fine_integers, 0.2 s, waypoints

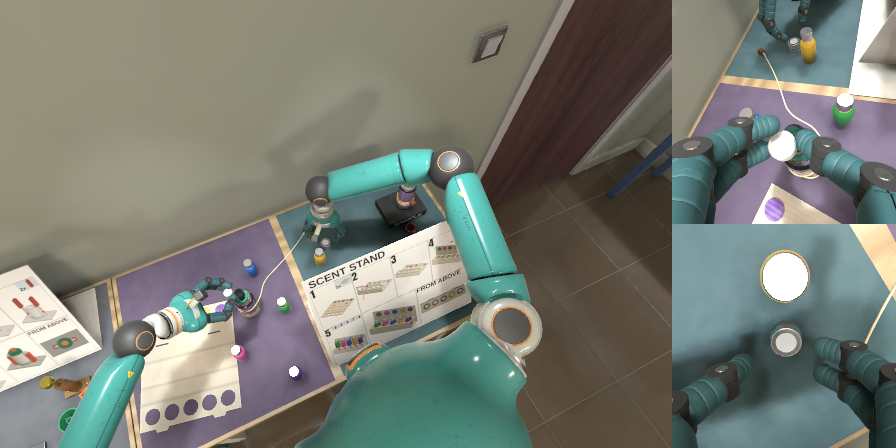R 531 -118 61, 0 0 -100, 72 70 0, 44, tips 0 -31 146, 12 30 147, -12 30 147. L 475 186 180, 25 -71 -65, -96 -10 -26, 13, tips 0 17 145, 12 -11 145, -12 -17 147. Base. Camera 81 98 1022, 42 -24 -87, -54 -84 -3
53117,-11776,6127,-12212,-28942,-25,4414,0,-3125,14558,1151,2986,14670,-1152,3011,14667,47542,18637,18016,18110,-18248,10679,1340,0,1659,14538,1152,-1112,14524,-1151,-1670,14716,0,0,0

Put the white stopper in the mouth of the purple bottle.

53153,-11734,6091,-12210,-28940,-30,4419,0,-3136,14555,1152,2958,14660,-1152,3021,14660,47519,16750,17016,18137,-18235,10701,0,0,1333,14398,1152,-1056,14508,-1152,-1231,14541,0,-49,-4
